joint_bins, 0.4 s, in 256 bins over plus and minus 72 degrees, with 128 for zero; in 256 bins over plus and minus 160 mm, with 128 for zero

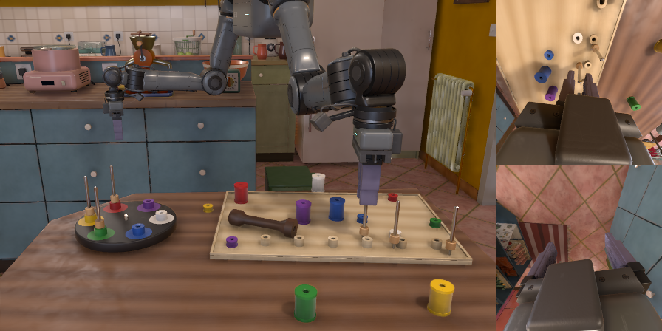R joints 11 0 2 89 0 -100 -2, 497 -261 838, 0 0 -100, 0 -100 0, 94. L joints 1 33 80 76 14 -110 64, 90 804 954, 0 0 -100, 37 93 0, 20. Torso joints 498. Base. Camera 484 1438 1247, -26 -91 -31, -96 28 -1

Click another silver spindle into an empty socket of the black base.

128 128 128 128 128 128 128 255 130 125 129 120 128 139 127 0 128 128 128 128
